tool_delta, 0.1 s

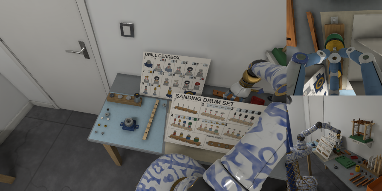R 507 646 474, 0 100 1, -68 1 -73, 20, tips 0 -17 145, 16 9 146, -16 9 146. Base. Camera 780, 0 78 63, 100 0 0

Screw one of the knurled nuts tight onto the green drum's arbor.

R500500513500500498485t500520489i471485480m527485481
